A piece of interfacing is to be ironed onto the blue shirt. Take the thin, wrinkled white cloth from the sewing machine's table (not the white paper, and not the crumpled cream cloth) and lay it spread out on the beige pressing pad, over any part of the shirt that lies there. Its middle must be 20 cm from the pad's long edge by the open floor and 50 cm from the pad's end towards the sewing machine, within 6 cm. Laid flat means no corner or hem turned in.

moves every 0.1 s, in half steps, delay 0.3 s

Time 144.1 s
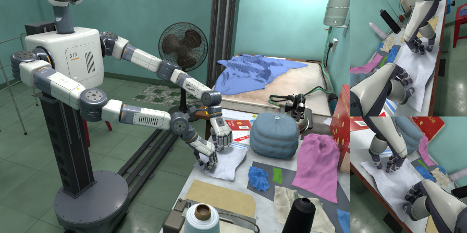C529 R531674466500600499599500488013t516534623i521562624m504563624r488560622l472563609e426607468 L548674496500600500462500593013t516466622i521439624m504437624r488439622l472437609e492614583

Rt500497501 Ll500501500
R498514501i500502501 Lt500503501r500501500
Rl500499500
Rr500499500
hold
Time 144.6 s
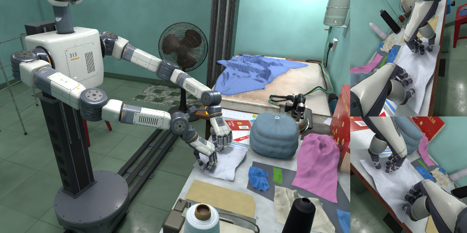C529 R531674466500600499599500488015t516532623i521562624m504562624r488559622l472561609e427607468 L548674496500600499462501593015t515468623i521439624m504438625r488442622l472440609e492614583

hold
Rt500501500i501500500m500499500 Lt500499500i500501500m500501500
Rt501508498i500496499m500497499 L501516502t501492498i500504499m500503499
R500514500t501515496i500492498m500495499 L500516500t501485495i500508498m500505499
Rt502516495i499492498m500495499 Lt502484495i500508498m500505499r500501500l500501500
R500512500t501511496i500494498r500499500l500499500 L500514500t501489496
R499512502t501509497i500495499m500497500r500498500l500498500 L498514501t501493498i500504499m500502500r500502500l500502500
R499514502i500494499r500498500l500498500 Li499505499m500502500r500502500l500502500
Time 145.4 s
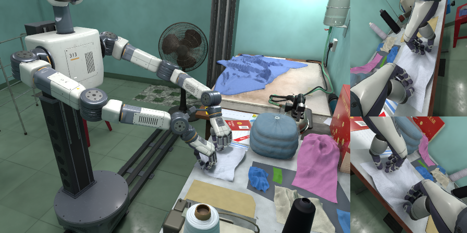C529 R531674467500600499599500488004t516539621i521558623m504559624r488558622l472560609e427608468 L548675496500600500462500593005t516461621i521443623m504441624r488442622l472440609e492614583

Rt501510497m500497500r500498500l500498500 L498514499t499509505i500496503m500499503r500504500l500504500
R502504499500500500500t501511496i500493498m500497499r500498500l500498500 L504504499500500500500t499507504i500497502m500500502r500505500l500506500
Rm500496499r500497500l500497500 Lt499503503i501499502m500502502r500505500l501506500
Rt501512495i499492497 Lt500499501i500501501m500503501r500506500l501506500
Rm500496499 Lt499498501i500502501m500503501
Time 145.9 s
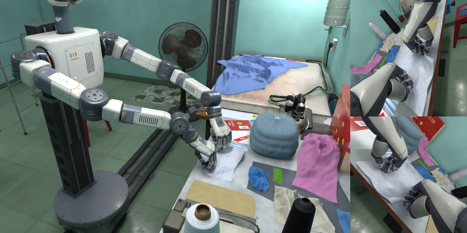C529 R531674467501600499599499488000t516542621i521557624m504556624r488556622l472558609e427608469 L548675495500600500462500593000t516457621i520446623m504445623r488445622l472443609e492614582

Lt500497501i500503501m500504501
Ri500491497r500499500 Lt500496500i500504500m500505500
Rl500499500 Li500504500m500503500r500499500l500499500
Rm501496498 L501506502t499513499i500488500m500482500r500484500l499482501
Rt501513495 L499500504t499526497i501478499m500474498r499473500l499476500
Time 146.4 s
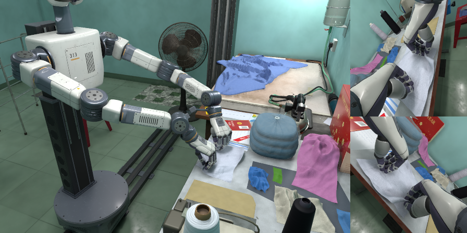C529 R531674467501600499599499488000t516543621i520557624m504555624r488553622l472555609e427608468 L548674495500600499462501593000t516459625i521447626m504449626r488452622l473451610e492614582

L499488504t499530497i500478499m500474497r500476501l500481500
Rm500496499 L499476504501498502500t500520498i500484499m500485499r500489499l501489499
L499466504t500503501i499495500m500497501r501496499l501494499
L499466504t500495502i500500501m500502502
R499506498i499490497r500499500 L498480509502500499500m500504501r500499500
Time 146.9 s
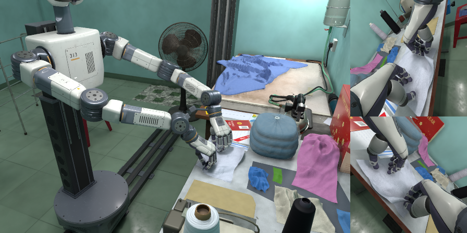C529 R531674467501600499599499488000t517543622i521557624m504555624r488552622l472554609e427607468 L548673496500600500462500593037t515480623i522430625m504427624r487429622l472430610e492614584

Rm500496498 L497498513t500496500i500502500
Rl500499500 L495514512t500498500
Rt501514494m500495498 L498518507501498502500
L499518502
L500514500
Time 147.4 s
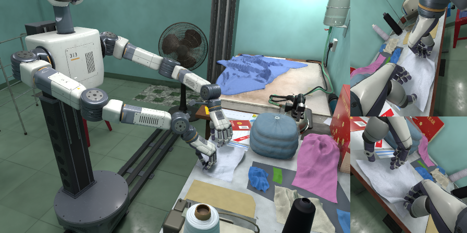C529 R531674467501600499599499488000t516542622i521556625m504554624r488552622l472554609e427607468 L547667498500600501462499592041t515482624i521426626m504426625r487425621l473424609e494611587

L500514500
L500512500
Rt501515494 L500512500
Rr500499500 L502510499
L502508499
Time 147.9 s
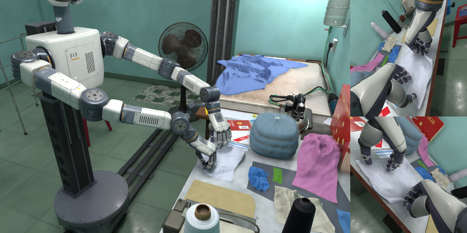C529 R531674467501600499599499488000t516542622i521556625m504554624r488551622l472553609e427607468 L546671499499600501461499592040t515481624i521426625m504426625r487426621l473424609e493613588

Ri499490496
hold
hold
L501502498
L501506498
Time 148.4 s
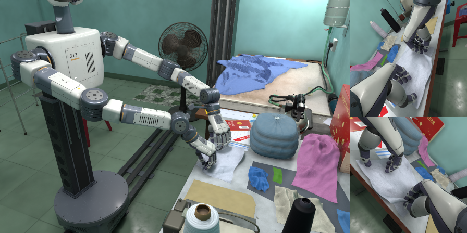C529 R531674467501600499599499488000t516542622i520556625m504554624r488550622l472553609e427607468 L546673499499600501461499592040t515481624i521426625m504426625r487426621l473424609e493614588

L502510499
L500512500
L500510500
L500508500
L500508500i500499500
hold
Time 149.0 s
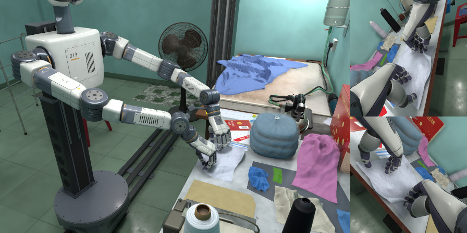C529 R531674467501600499599499488000t516542622i520556625m504554624r488550622l472553609e427607468 L546674499499600501461499592039t515481624i521427625m504426625r487426621l473424609e493615587

Lm500499500
hold
L500510500
hold
L500512500i501498500
hold
L500514500m500499501
hold
Lt500499500i500499501
hold
Lm500498501
hold
Lt500495500i500505500m500504500r500505500l500505500
L500514500m500505500
Li500506500m500505500r500505500l500505500
L498516501t500496500i500506500m500505500r500505500l500505500
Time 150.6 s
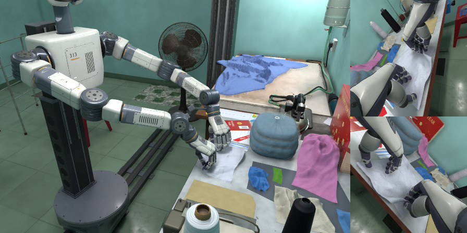C529 R531674467501600499599499488000t516542622i520557625m504554624r488550622l472553609e427607469 L547674498500600500461500592039t515481624i521427626m504426625r487426621l473424609e492615587

L498516501t500496500i500506500m500505500r500505500l500505500
L498516499t500496500i500506500m500505500r500505500l500505500
Lt501495500i500506500m500505500r500505500l500505500
L498516501t501495500i500506500m500505500r500505500l500505500
L498516501t501494500i500506500m500505500r500505500l500505500
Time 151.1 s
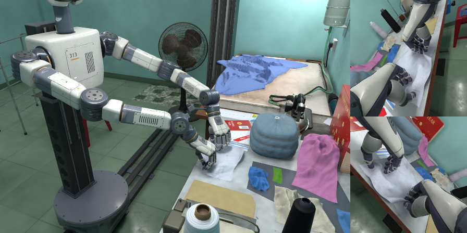C529 R531674467501600499599499488000t516542622i520557625m504554624r488550622l472553609e427607468 L546674498500600500461500592027t514476624i521434626m504434625r487434621l472432609e492615587

Lt501494500i500506500m500505500r500505500l500505500
L500516500t500494500i500506500m500506500r500505500l500505500
L500516500t500493500i500507500m500506500r500505500l500505500
Lt500493499i500507499m500506499r500505500l500505500
L498516501t500492499i500507498m500506499r500505500l500505500
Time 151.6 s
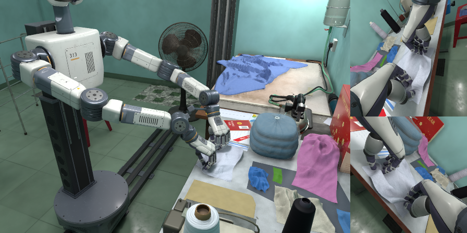C529 R531674467501600499599499488000t516542622i520557625m504554624r488550622l472553609e427607469 L546674497500600500461500592014t515471625i521443626m504441626r487442622l472440609e492615586

Lt501497499m500506499r500505500l500505500
L499516498m500505500r500505500l501505500
Lm500504500
Lt502490498i499502499m500499500
Lt502481495i499506498m500501499
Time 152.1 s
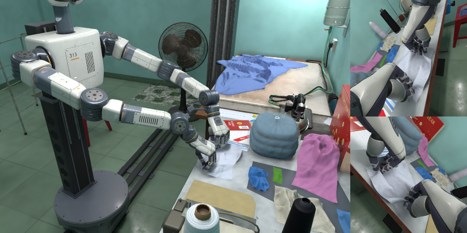C529 R531674467501600499599499488000t516542622i520557625m504554624r488550622l472553609e427607469 L546674497500600500461499592002t514467625i522450625m504449625r487449622l472448609e492615585

Lt503474491i498510496m501503498
Li499511495
Lt503479491i499512495
Lt503480492m500504498
hold
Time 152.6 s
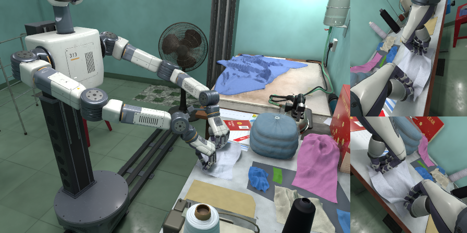C529 R531674467501600499599499488000t516542622i520557625m504554624r488550622l472553609e427607468 L546674496500600500461499592000t515462624i521451625m504451624r487453622l473451609e492615585

hold
Lt502482493m500505498
hold
L501514502
hold
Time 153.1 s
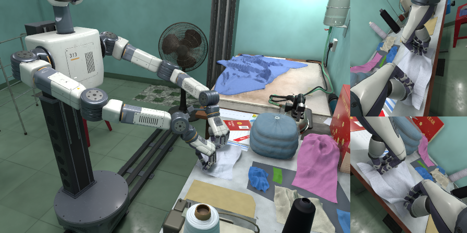C529 R531674467501600499599499488000t516542622i520557625m504554624r488550622l472553609e427607468 L546674496500600500461500592000t515458623i522452625m504451624r487453622l473451609e492615585

Lt503482492i498512495
R499498498 L501506502502500499500
R499486498498500499500 L500494500499500496500
R500466494496500493500 L499474498496500493500i495509496
R498446492495500489500 L498450494493500489500
R496426486492500486500 L499426488492502486500m501505498
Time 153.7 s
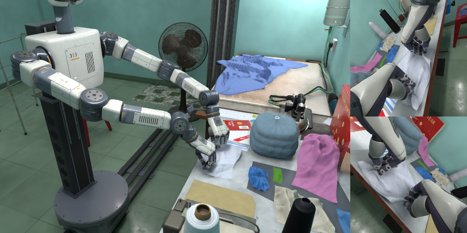C529 R531674466501600499599499488000t516542622i520557625m504554624r488551622l472553609e427607468 L545674496500600501461499592000t515457623i525454624m504451625r487453622l473451609e492615585

R495412481490502484500 L497412480489502482500t503486494
R497404472489502482500 L497406472489502482500
R498406468491502482500 L499404465490502484500
R498406461492502484500 L500404459492502484500e511462487
R496410453493502487500 L498412453492502486500
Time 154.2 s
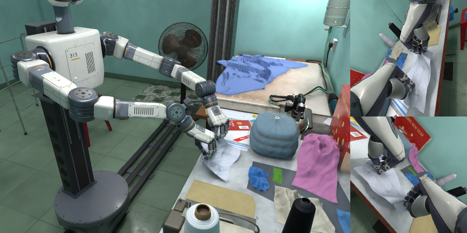C529 R531657463512599492598487487000t516542622i520557625m504554624r488551622l472553609e421601456 L546658493512599494462510592000t514454622i524455624m504452625r487453622l473451609e494611591

R499412447493502487500 L500414446493502487500i496509496
R499418442493502487500 L501418442493502487500m500506497
R499420440493502487500l500499500 L500418438493502487500
R498420436493502487500 L500420436493502487500t505490496i499506497m500504497r500496500l500498500
R498430443493502489500 L501430442493502489500t505487495i500507497l500496500
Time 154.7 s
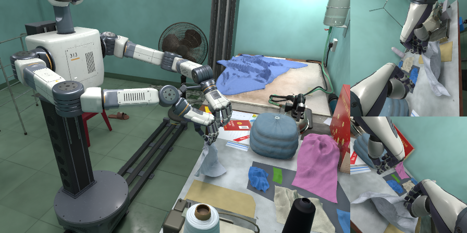C529 R531634451525596484595473487000t516542622i520557625m504554624r488551622l472553609e415591446 L546635481524596486466522591000t513453621i521454624m504451626r487453622l473451609e496603587

R498446453494502491500 L500446452494502491500m501505497r500497500
R501466473 L501466471496502493500t505492497i500504498m501504498
R501486487 L503484489t503502500i500499500m501501499
R501496498 L501498498t502506501i501496501m500499500
Lt501505501
